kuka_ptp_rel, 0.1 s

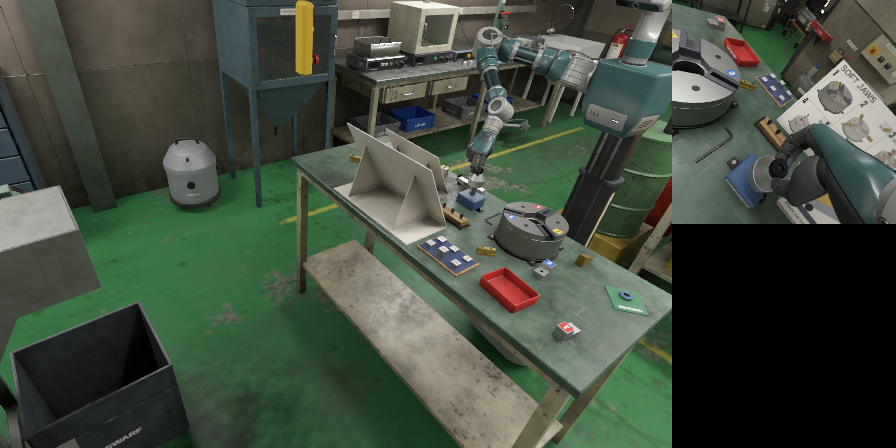R joints 109 57 -136 127 -139 41 -109, 459 -149 970, -2 -2 -100, 92 39 -3, 19, tips 15 28 124, 23 63 125, 6 59 124, -10 43 56, -22 42 51. Torso joints 781. Base. Camera 1560 752 1618, -41 -71 -58, -89 46 6

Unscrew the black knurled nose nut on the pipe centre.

PTP_REL {A1 -0.17, A2 0.24, A3 0.13, A4 0.10, A5 -0.47, A6 -0.08, A7 0.04}
GRIP(3.2)
